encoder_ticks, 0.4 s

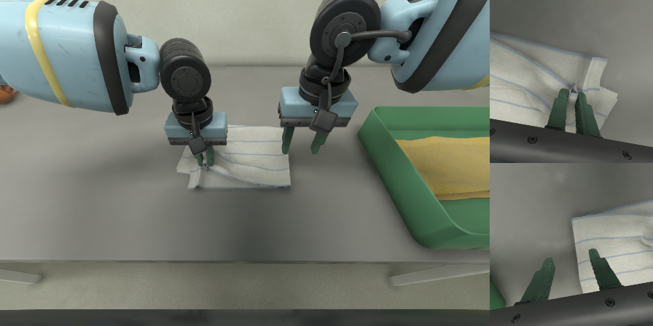R joints 147 31 -101 106 -73 85 -108, 491 -115 94, 1 0 -100, 0 100 0, 51. L joints 147 24 -112 102 107 -75 71, 504 93 35, -1 1 -100, 0 100 1, 13. Torso joints 278. Base. Head 0 52. Camera 228 0 372, 62 0 -78, 0 -100 0
3716,2402,895,3248,1222,3015,817,51,3716,2323,772,3204,3270,1198,2859,13,278,0,0,2048,2048,2634

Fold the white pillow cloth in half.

3716,2402,895,3249,1222,3015,818,51,3708,2322,768,3205,3261,1204,2862,7,278,0,0,2048,2048,2634
